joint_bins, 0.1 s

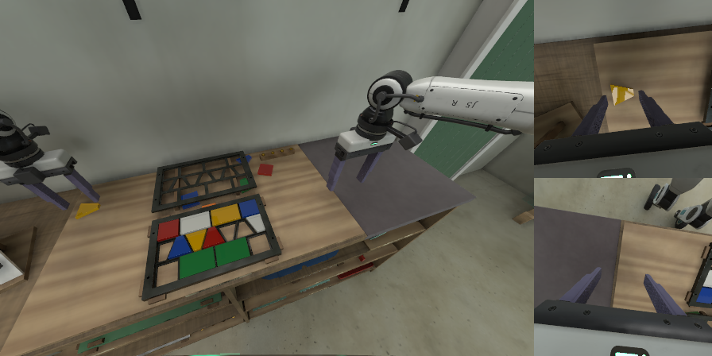R joints 104 42 -107 89 -80 82 -153, 512 -237 113, 0 0 -100, -31 95 0, 96. L joints 101 66 -116 60 -78 79 13, 482 575 59, 0 0 -100, 36 -93 0, 70. Torso joints 382. Base. Head 0 46. Camera 151 0 502, 70 0 -72, 0 -100 0

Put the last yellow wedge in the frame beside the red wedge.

128 128 128 128 128 128 128 191 126 128 128 127 128 126 128 139 128 128 128 128 128 128
